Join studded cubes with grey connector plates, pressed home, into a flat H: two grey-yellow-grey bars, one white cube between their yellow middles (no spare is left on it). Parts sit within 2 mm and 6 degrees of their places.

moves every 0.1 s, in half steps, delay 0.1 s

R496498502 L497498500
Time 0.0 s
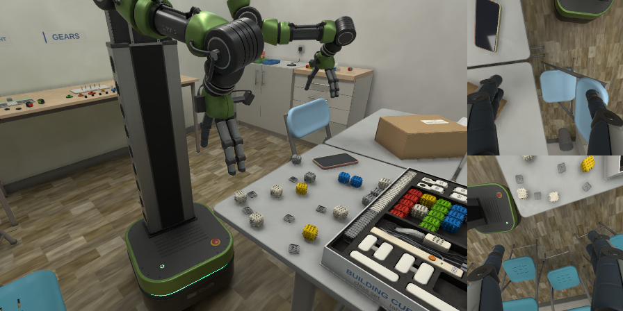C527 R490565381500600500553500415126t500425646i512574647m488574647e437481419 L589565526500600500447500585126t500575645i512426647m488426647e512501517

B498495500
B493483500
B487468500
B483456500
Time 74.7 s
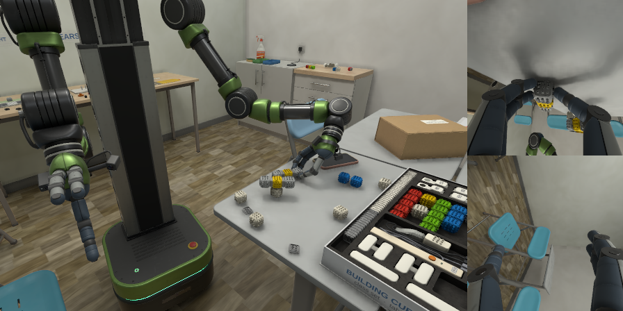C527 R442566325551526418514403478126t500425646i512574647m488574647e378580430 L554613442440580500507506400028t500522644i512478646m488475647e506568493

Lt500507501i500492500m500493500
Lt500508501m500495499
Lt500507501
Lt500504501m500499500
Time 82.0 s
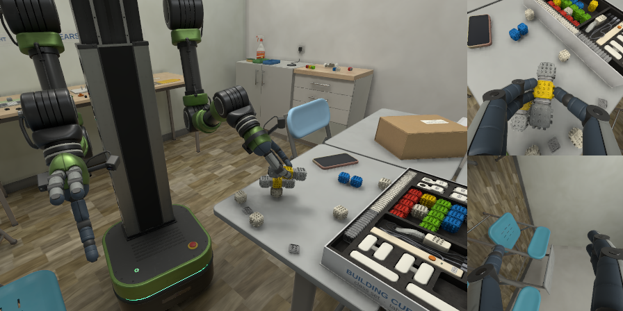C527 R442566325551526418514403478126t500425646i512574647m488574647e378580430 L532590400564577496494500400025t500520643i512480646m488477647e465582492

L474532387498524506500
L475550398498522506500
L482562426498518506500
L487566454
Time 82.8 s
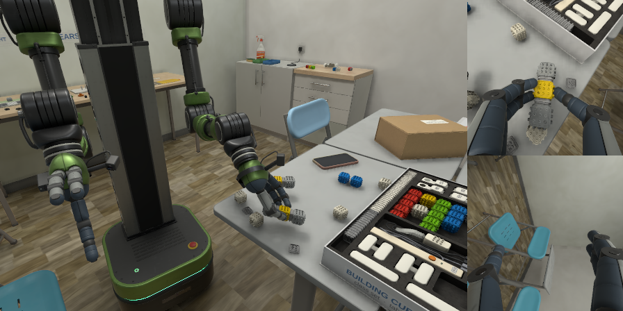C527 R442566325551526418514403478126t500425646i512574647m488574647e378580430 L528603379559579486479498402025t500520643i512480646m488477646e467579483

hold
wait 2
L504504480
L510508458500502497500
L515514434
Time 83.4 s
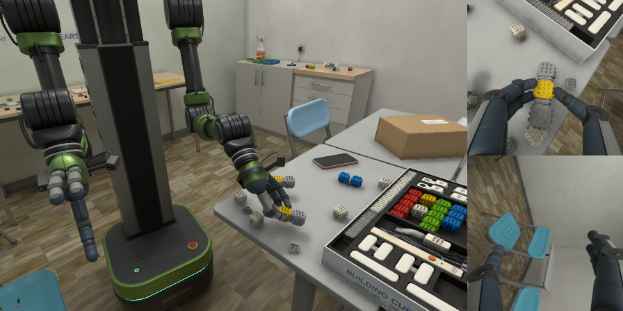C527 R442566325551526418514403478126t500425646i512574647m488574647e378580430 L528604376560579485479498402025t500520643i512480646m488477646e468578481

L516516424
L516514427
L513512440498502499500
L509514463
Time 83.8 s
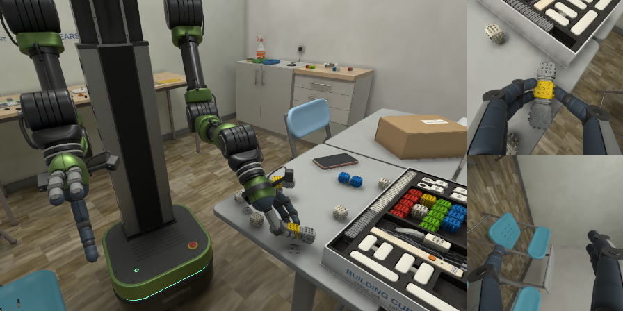C527 R442566325551526418514403478126t500425646i512574647m488574647e378580430 L531607364560578485479498402025t500520643i512480646m488477646e471573471

L504516483
L501514496
L499510502
L499504504
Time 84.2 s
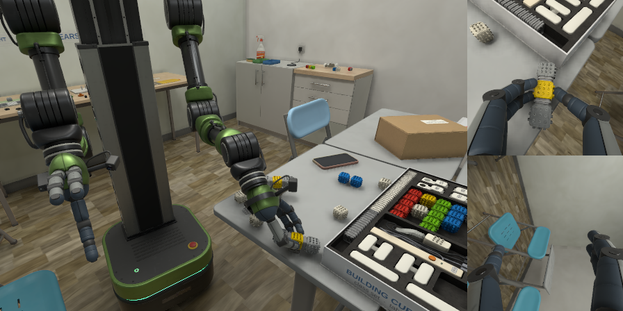C527 R442566325551526418514403478126t500425646i512574647m488574647e377580430 L532609362561578484478498402025t500520643i512480646m488477646e472572469

L501502508t500474489m500529487
L505500507
L507500504501500498500
L504500501504500493500
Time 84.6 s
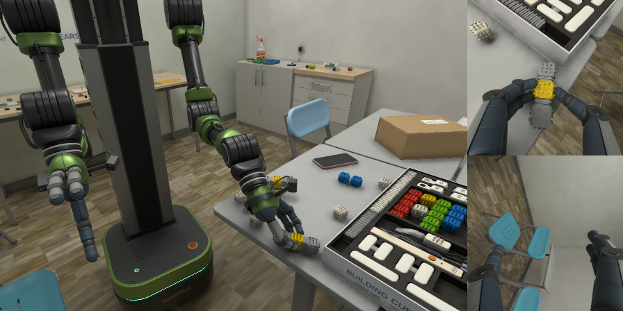C527 R442566325551526418514403478126t500425646i512574647m488574647e377580430 L533610362561578484478498403025t500521644i512480646m488478646e472572469

L498502499508500485500
L494504498511500478500
L491508498514500475500
L494516498510500479500
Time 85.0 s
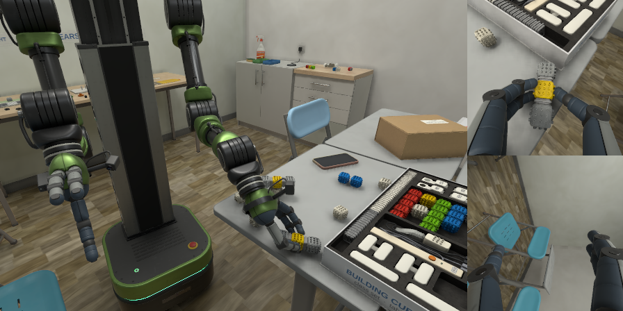C527 R442566325551526418514403478126t500425646i512574647m488574647e377580430 L532610362568572489478506403025t500521644i512480646m488478646e471571468

L497524500
hold
L500518503
hold
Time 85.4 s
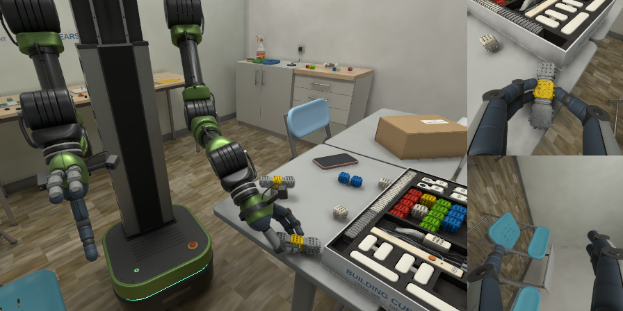C527 R442566326551526418513403478126t500425646i512574647m488574647e378580430 L532611362573568490478509403025t500521644i512480646m488478646e470571467

L500518503503498503500
hold
Lt500472486m500525490
hold
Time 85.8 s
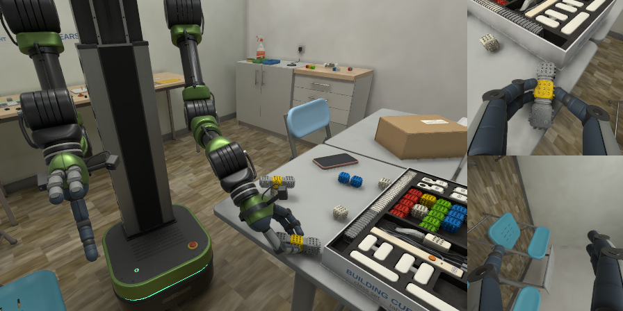C527 R442566325551526418513403478126t500425646i512574647m488574647e378580430 L532611361573568491479509403024t500520644i512480646m488478646e470571466

L500516506
L500502506
L499488507500502503500
L498480514500510506500
L499474523498520506500
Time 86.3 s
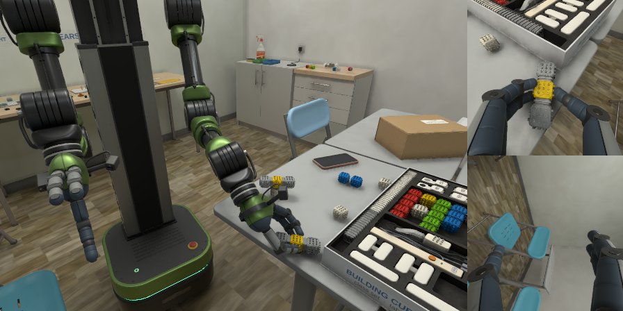C527 R442567325551526418514403478126t500425646i512574647m488574647e378580430 L532611362572569491479510403024t500520643i512480646m488477646e470571467

L499470531498530509500
L497474537496538510500
L498474538496540510500
L497476537496542510500
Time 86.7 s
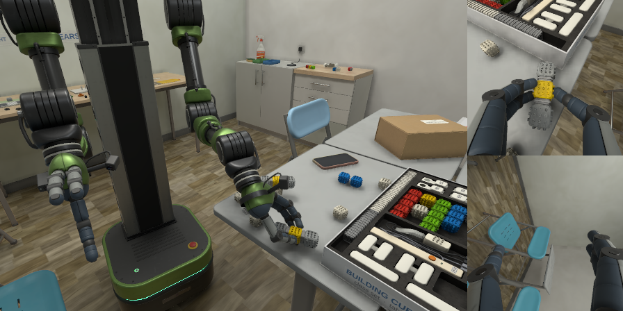C527 R442566325551526418514403478126t500425646i512574647m488574647e377580430 L531607366566572478462507408024t500520643i512480646m488477646e471576476

L498476538496542510500
L497476540497544513500
L497476540497544513500
L498474538495542512500
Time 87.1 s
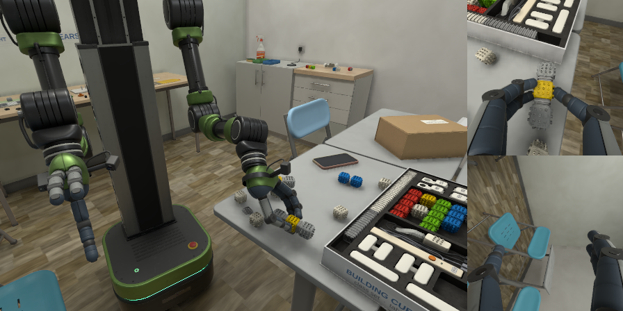C527 R442566325551526418514403478126t500425646i512574647m488574647e378580430 L531603372554575462440502420024t500520643i512480646m488477646e472578483

L498478533496538510500
L499480528496530507500
L498486517499520504500
hold
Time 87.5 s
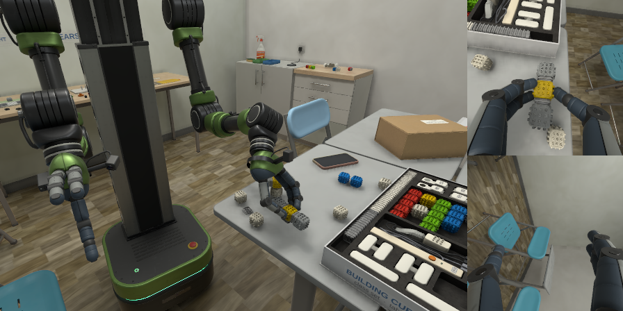C527 R442566325551526418514403478126t500425646i512574647m488574647e378580430 L530600377541577450425497434024t500520643i512480646m488477646e474579486

hold
L499498502
hold
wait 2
L478498510
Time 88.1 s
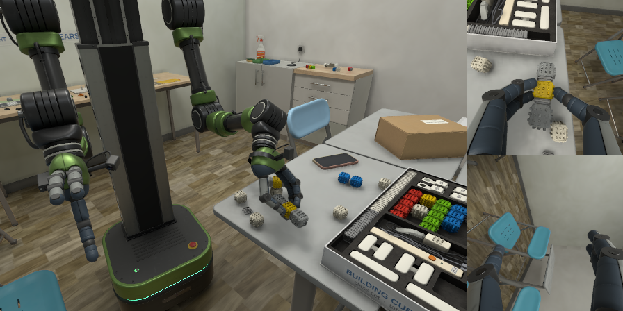C527 R442566325551526418514403478126t500425646i512574647m488574647e378580430 L530599378539577450423497436024t500520643i512480646m488477646e475579486

L456500520
L433502529501498498500
L423502534
L427500532501496498500
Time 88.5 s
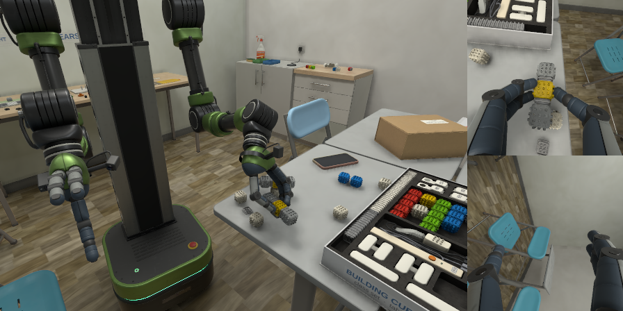C527 R442566325551526418514403478126t500425646i512574647m488574647e378580430 L521600381540577450424498435024t500520643i512480646m488477646e469581491

L439502527
L460508518
L481514510
L493514505
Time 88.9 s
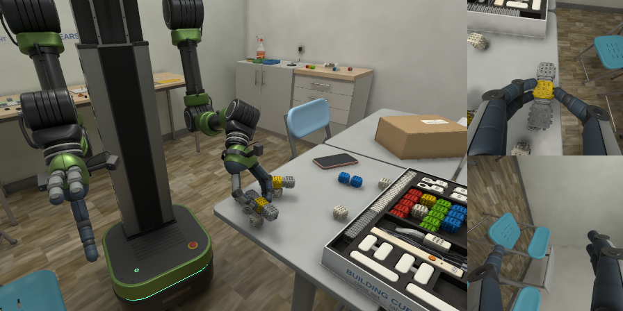C527 R442566325551526418514403478126t500425646i512574647m488574647e378580430 L513601384541577451425498434024t500520643i512480646m488477646e465583497

L499510502
L496506499
L494502498
L492500501
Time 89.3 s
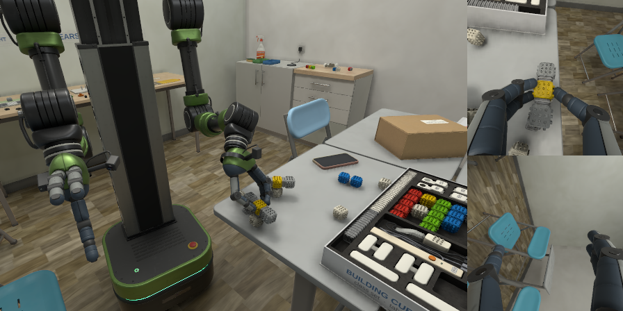C527 R442566325551526418514403478126t500425646i512574647m488574647e378580430 L513602384541577451425498434024t500520643i512479646m488477646e465583497

L493498505
L492500506499500492500
L490502505498500485500
L489504504497500476500
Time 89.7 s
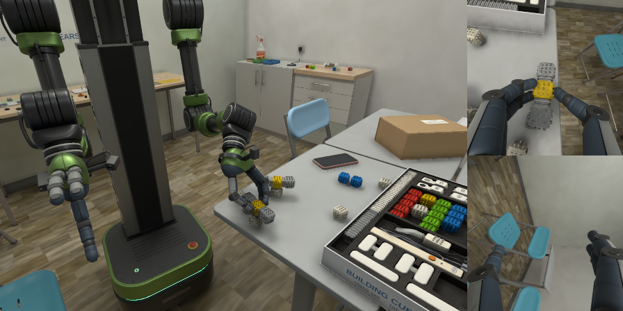C527 R442566325551526418514403478126t500425646i512574647m488574647e378580430 L512603385543576451425500434024t500520643i512479646m488477646e463583498

L487508502497500470500
L492516503497500476500
L496524502
L499524502
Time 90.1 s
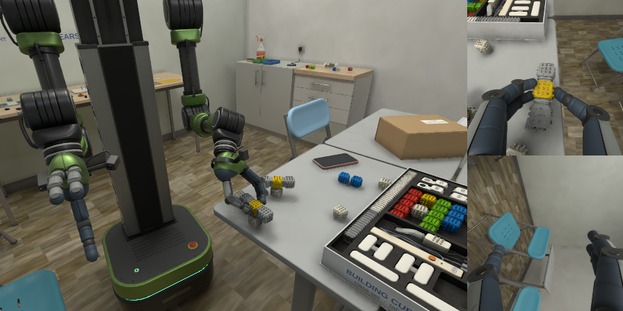C527 R442566325551526418514403478126t500425646i512574647m488574647e378580430 L511603385553568449425510434024t500520643i512479646m488477646e461584502

hold
hold
hold
hold
L500500503
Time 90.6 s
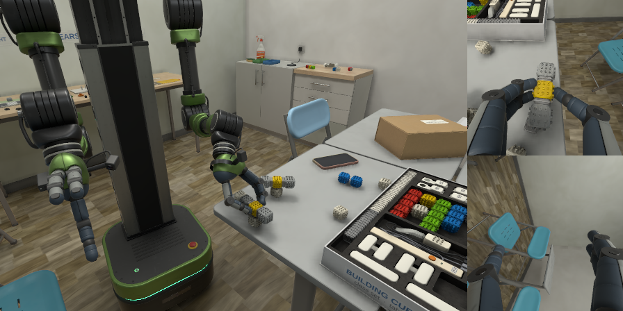C527 R442566325551526418514403478126t500425646i512574647m488574647e378580430 L510604384554567449425510434024t500519643i512479646m488477646e461584502

L502486504
L518478510503504508500
L538474517502510513500
L558474524501516520500
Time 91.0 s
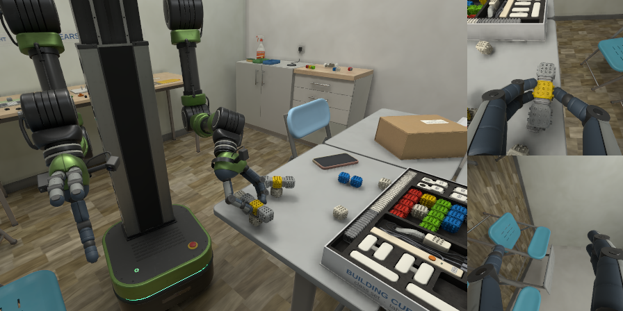C527 R442567325551526418514403478126t500425646i512574647m488574647e378580430 L513602385551570449424508436024t500520643i512479646m488477646e462584501

L567476529502518523500
L564480527503518521500
L555482522504514517500
L535488515502510510500
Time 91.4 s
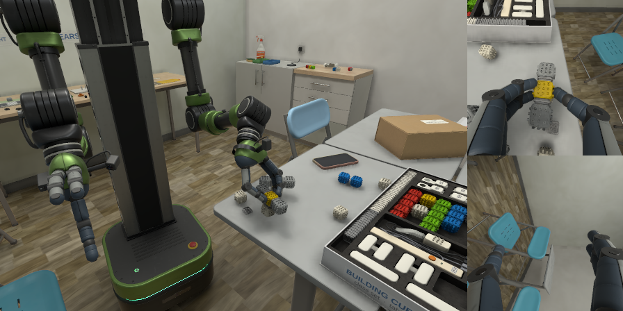C527 R442566325551526418514403478126t500425646i512574647m488574647e378580430 L523599390537576446417500444024t500520643i512479646m488477646e468583497

hold
hold
hold
hold
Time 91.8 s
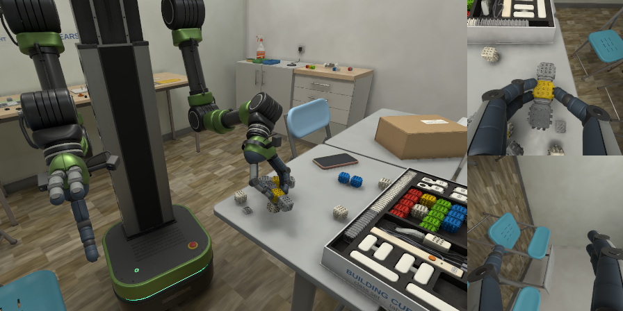C527 R442566325551526418514403478126t500425646i512574647m488574647e378580430 L525598391534576445416498446024t500520643i512479646m488477646e470582496

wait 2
L478500510
L457500519502498501500
L433502529
L424500532
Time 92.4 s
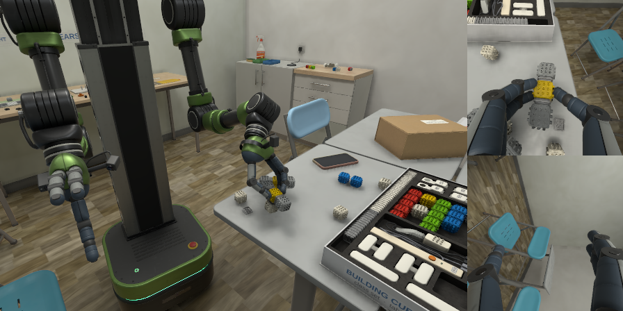C527 R442566325551526418514403478126t500425646i512574647m488574647e378580430 L521598392534577446416498445024t500520643i512479646m488477646e467583499

L427502532
L439502527
L461508517
L479514508
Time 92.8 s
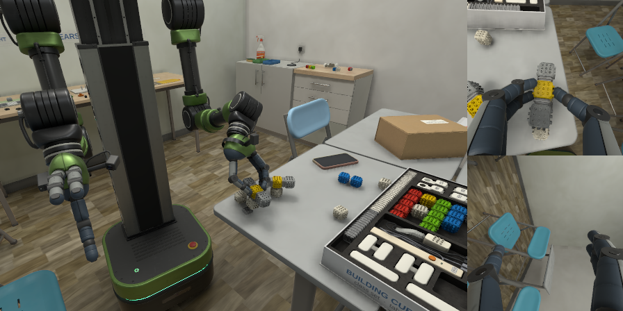C527 R442566325551526418514403478126t500425646i512574647m488574647e378580430 L510599397534577446417498445024t500520643i512479646m488477646e461585506

L492514503
L499512502
L503504503
L505502504
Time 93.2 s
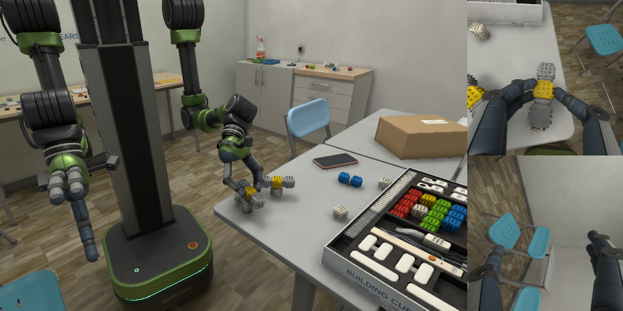C527 R442566325551526418514403478126t500425646i512574647m488574647e378580430 L508601397534577446417498445024t500520643i512479646m488477646e460585507

L504500501
L504500498501500498500
L498500499499500492500
L493500502496500483500
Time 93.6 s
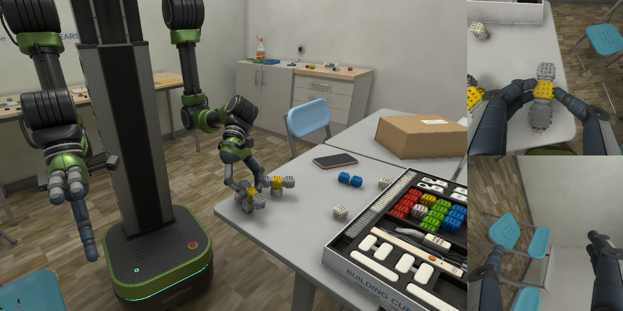C527 R442566325551526418514403478126t500425646i512574647m488574647e378580430 L509601397534577446417499445024t500520643i512479646m488477646e460585506

L485504505493500475500
L482506505492500472500
L488514505493500478500
L493522502
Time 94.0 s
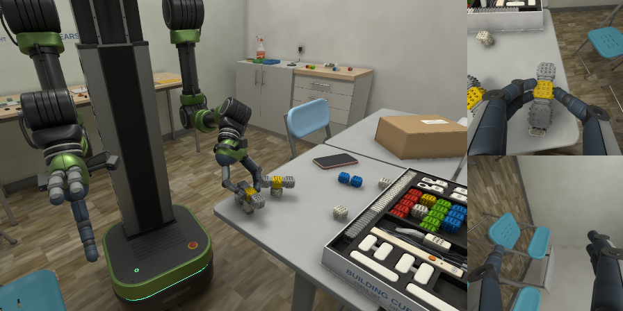C527 R442566325551526418514403478126t500425646i512574647m488574647e378580430 L507601397544570444417508445024t500520643i512479646m488477646e457585512

L499522502
hold
L502516501
hold
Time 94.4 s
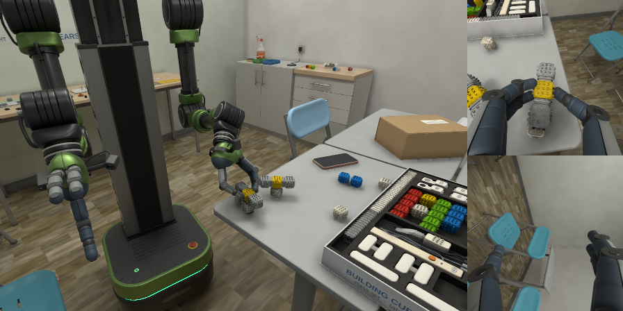C527 R442566325551526418514403478126t500425646i512574647m488574647e378580430 L507602397547567442417510445024t500519643i512479646m488477646e456585513

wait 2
L502500501
L502482504503498503500
L509460508503490500500
L518440516501478496500
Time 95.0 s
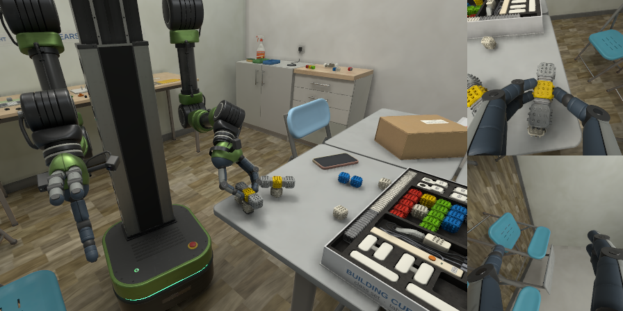C527 R442567325551526418514403478126t500425646i512574647m488574647e378580430 L507601398547568444418510444024t500519643i512479646m488477646e456585512

L527434526501468493500
L533438532501460493500
L538446536502456491500
L539450534501454490500
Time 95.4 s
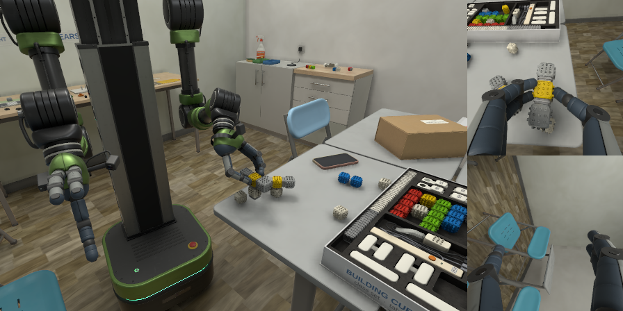C527 R442566325551526418514403478126t500425646i512574647m488574647e378580430 L513590403560566455431514429024t500519643i512479646m488477646e457585512

L541456535501452490500
L541458535501452490500
L541460535501454490500
L541462535501454490500
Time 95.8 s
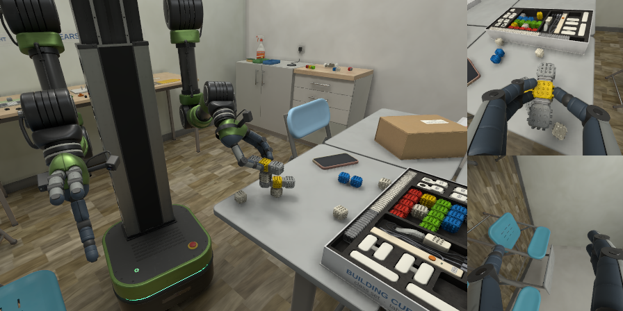C527 R442566325551526418514403478126t500425646i512574647m488574647e378580430 L520583409573563474454518413024t500519643i512479646m488477646e457585509

L539464534501454490500
L541468535501452490500
L542470534502454489500
L541472533504454490500
